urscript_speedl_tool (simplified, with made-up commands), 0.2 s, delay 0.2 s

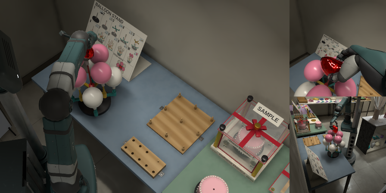R -262 1156 1093, -35 92 19, 54 3 84, 46, tips 16 11 124, 22 72 125, 4 73 124. Base. Camera 1597, 1 82 58, 100 -1 0

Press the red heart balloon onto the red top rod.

speedl(in_tool([0.024, 0.000, -0.058, 0.00, 0.00, 0.00]), a=5)
rq_move(106)
set_thumb([0.000, -0.022, 0.001])
set_index([0.001, 0.025, 0.002])
set_middle([0.000, 0.024, 0.002])
set_base([0.000, 0.000, 0.00])
